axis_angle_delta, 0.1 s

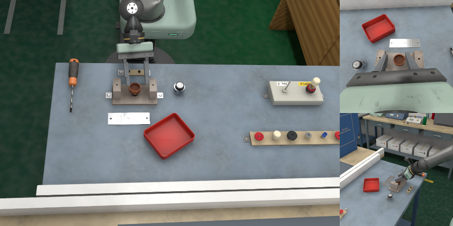R 551 -56 79, 74 8 -67, 11 -99 0, 50. Base. Camera 1269 -106 1067, -51 13 -85, 7 99 10

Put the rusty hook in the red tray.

position: 0.1 -0.7 -1.8; rotation: -0.23 -0.16 -0.96 0.4
base: 0.0 0.0 0.0
